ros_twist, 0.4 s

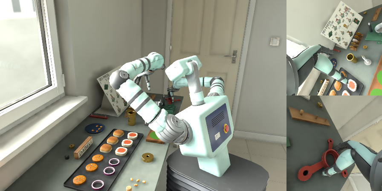R 604 -505 816, 0 0 -100, 81 -59 0, 71, tips 12 -2 105, 18 81 105, 4 81 105. L 468 14 1086, 0 0 -100, -100 0 0, 81, tips 13 10 103, 18 -89 104, 3 -90 105. Base. Camera -367 996 1531, 60 -71 -36, -76 -65 1

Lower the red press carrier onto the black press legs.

right_twist: {linear: {x: 0.000, y: 0.000, z: 0.000}, angular: {x: 0.00, y: 0.00, z: 0.00}}
right_gripper: {position: 0.061}
right_thumb: {thumb_x: 0.000, thumb_y: 0.010, thumb_z: 0.000}
right_index: {index_x: 0.000, index_y: -0.015, index_z: 0.000}
right_middle: {middle_x: -0.001, middle_y: -0.013, middle_z: 0.000}
left_twist: {linear: {x: 0.000, y: 0.000, z: 0.000}, angular: {x: 0.00, y: 0.00, z: 0.00}}
left_gripper: {position: 0.081}
left_thumb: {thumb_x: 0.000, thumb_y: 0.000, thumb_z: 0.000}
left_index: {index_x: 0.000, index_y: 0.000, index_z: 0.000}
left_middle: {middle_x: 0.000, middle_y: 0.000, middle_z: 0.000}
cmd_vel: {linear: {x: 0.000, y: 0.000}, angular: {z: 0.000}}
